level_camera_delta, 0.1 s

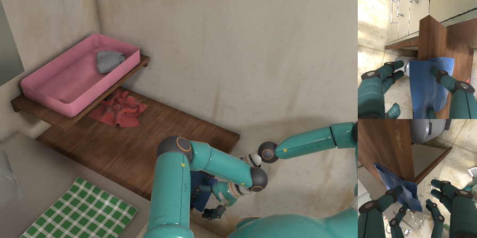R 139 1037 762, -73 68 -10, 66 65 -39, 57, tips 0 -39 145, 12 36 147, -12 36 147. L 87 1035 684, -67 74 10, -66 -65 39, 56, tips 0 37 145, 12 -35 147, -12 -36 146. Base. Camera 1848, 1 68 73, 100 -2 0

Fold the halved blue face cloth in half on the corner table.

R496503502500500500501t500500500i500500500m500500500 L496501503500500500499t500499500i500500500m500500500
